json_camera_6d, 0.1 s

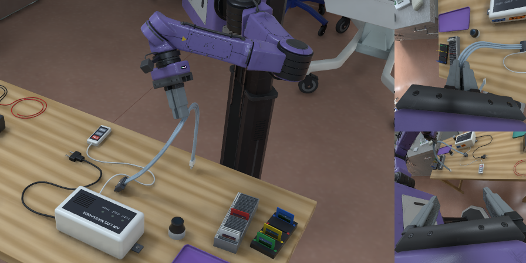R -233 -548 1798, 15 96 -24, -95 20 22, 94. L -41 -46 1421, 24 97 11, -71 10 70, 9. Camera 1101, 7 -80 -60
{"right": {"position": [-0.233, -0.548, 1.798], "rotation": [-0.259, -0.193, -0.946, -0.954, 0.203, 0.220], "gripper": 0.094}, "left": {"position": [-0.041, -0.046, 1.421], "rotation": [-0.661, 0.241, -0.710, -0.711, 0.100, 0.696], "gripper": 0.009}}

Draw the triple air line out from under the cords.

{"right": {"position": [-0.233, -0.548, 1.799], "rotation": [-0.259, -0.193, -0.947, -0.954, 0.202, 0.219], "gripper": 0.094}, "left": {"position": [0.014, -0.029, 1.458], "rotation": [-0.533, 0.233, -0.813, -0.778, 0.243, 0.580], "gripper": 0.007}}
